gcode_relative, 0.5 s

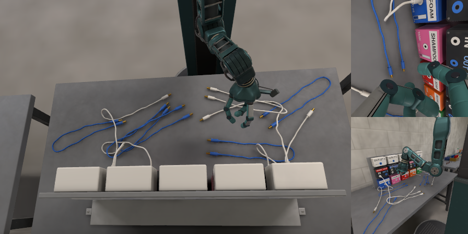R 413 86 942, 61 -10 -78, 55 -67 51, 34, tips 0 29 106, 20 12 153, -20 12 153. Base. Camera 685 -52 1799, -33 -10 -94, 2 99 -11

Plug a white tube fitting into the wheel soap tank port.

G91 G1 X-64.7 Y-79.7 Z-60.6 A-15.2 B7.2 C-28.0 S34.5
